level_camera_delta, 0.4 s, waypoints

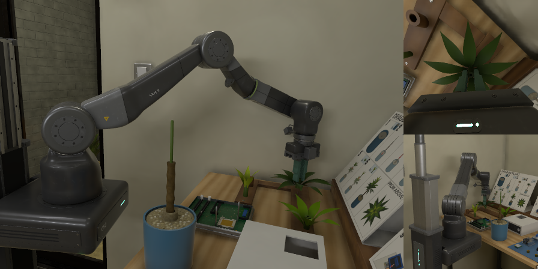R 346 329 901, 0 100 0, 91 0 41, 14. Base. Camera 407, 1 21 98, 100 -5 0

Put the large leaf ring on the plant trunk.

R464399473500500500486 B500500500
